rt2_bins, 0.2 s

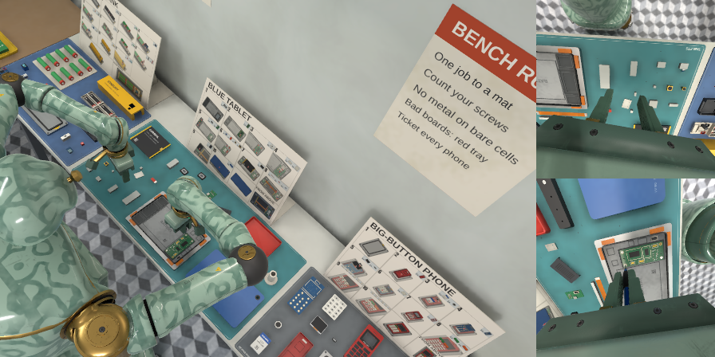R 430 -58 70, 1 0 -100, -100 0 -1, 11. L 406 210 85, 0 0 -100, 18 98 0, 43. Base. Camera 57 -499 1282, 48 27 -84, 68 -72 15

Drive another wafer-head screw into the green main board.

0 129 128 128 128 127 41 255 128 128 128 128 128 128 155 128 128 128
